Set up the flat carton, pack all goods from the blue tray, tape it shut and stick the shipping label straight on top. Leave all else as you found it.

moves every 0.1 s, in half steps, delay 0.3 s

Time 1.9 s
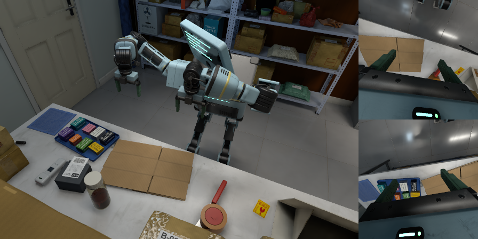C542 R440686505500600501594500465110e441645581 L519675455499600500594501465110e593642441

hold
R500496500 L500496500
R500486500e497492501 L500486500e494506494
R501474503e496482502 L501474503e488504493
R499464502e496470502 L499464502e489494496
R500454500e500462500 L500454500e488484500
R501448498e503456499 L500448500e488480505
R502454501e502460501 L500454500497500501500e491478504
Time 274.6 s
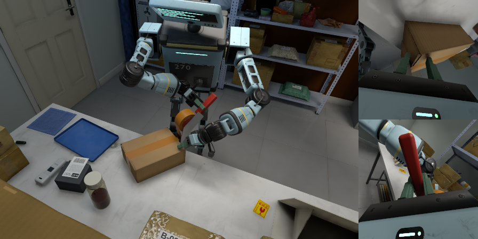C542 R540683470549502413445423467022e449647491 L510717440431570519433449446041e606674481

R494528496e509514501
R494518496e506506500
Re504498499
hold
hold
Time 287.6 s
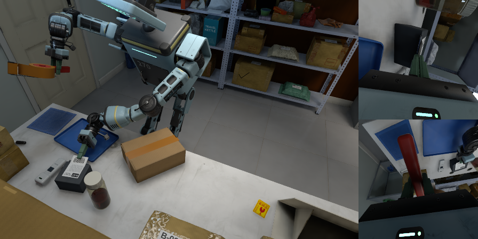C542 R345663515481589459591501460021e342623613 L388722423484525405496403475000e471685480

L503488511493500501500
L504468521487500502500e506496489
L506450525482500502500e510492482
L516438524482504502500e527494464
L527434521484510504500e548494449
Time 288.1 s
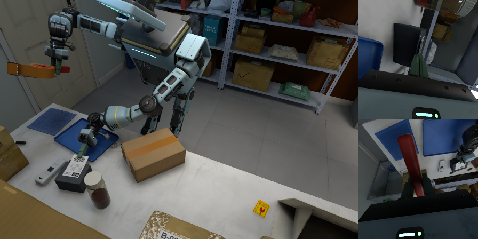C542 R345663515481589459591501460021e342623613 L388719425484520403497402481000e471685479

L543432514489516503500
L552438509493520501500
L564438507496524501500
L572430504497530503500
L579426502497532503500e624458428
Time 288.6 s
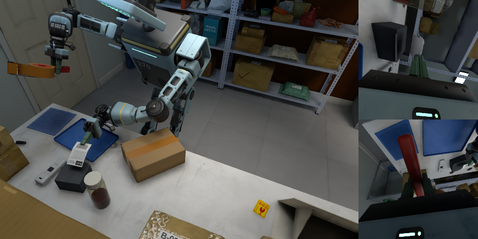C542 R345663515481589459591501460021e342623614 L395704430475508404498400492000e481684469

L588420502497534503500e635446437
L592416504497538503500e648438449
L595414503497540503500e658432465
L596414505499538501500e664428485
L595414506499538501500e671424506
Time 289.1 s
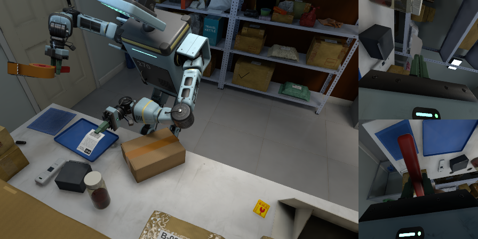C542 R345663515481589459591501460021e342623614 L416684432448505414498400495000e511675450

L596412508497540503500e671420531
L596416508497540503500
L595416509499540501500
L596414511499540501500
L592420509499536501500
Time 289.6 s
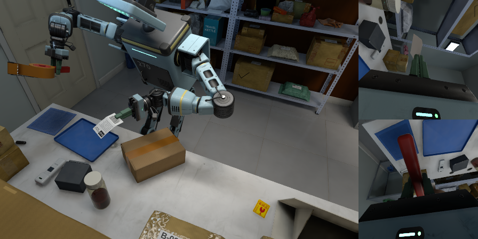C542 R345663515481589459591501460021e342623614 L441662433422502438499400498000e555656448

L571440505499528501500
L545460502499518501500
L521480501499510501500
R500498500
L500498500
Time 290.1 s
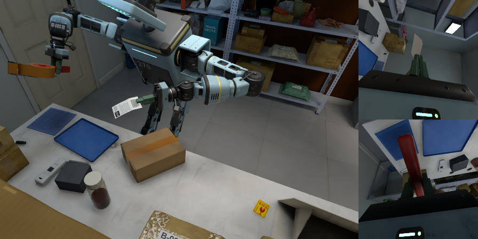C542 R345663515481589459591501460021e342623613 L464643435407501464499400500000e589642471

hold
hold
hold
B500501501
B500504502
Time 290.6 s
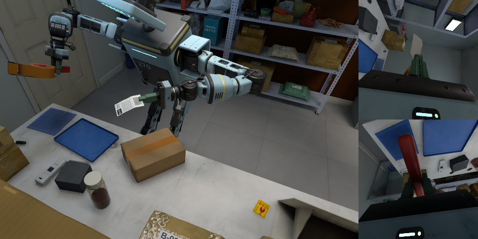C542 R345663515481589459591501460021e342623614 L465641436406500467500400500000e592642474

B500507503
B500510505
B501513507
B501517509
B501520510
B501522511
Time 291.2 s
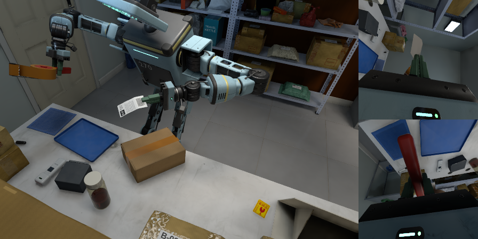C542 R348663512482589459592501461021e343623611 L469641434406500465500400500000e595642474

B501525513
B501528514
B501530515
B501532516
B501534518
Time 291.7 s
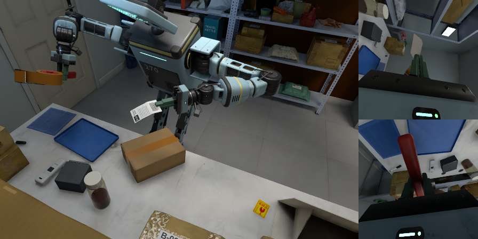C542 R360663499483589458594501465021e351623599 L485641426408500462500400500000e607642472

B502536519
B502537519
B501538519
B501539520
B501539520
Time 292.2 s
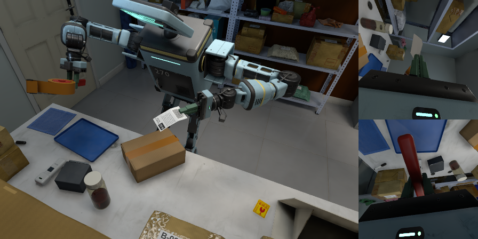C542 R380663481486589457596501471021e364623580 L509641416410500456500400500000e628642470

B502539520
B502540521
B501540521
B501539520
B501538519
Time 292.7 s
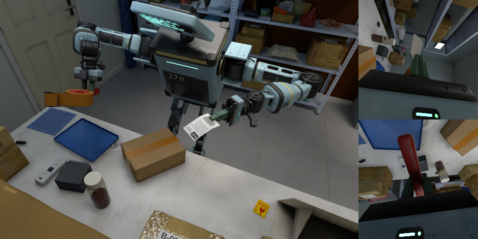C542 R404663462489589456598501478021e381623560 L538641407414500449500400500000e652642469

B501537519
B501535518
B502534517
B502532516
B501529515
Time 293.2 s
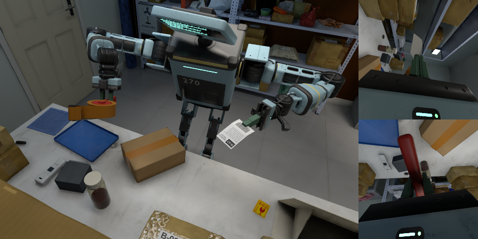C542 R432663443493589455599501486021e402623537 L570641399418500442500400500000e681642471

B501527514
B501525513
B501522512
B501519510
B501516508
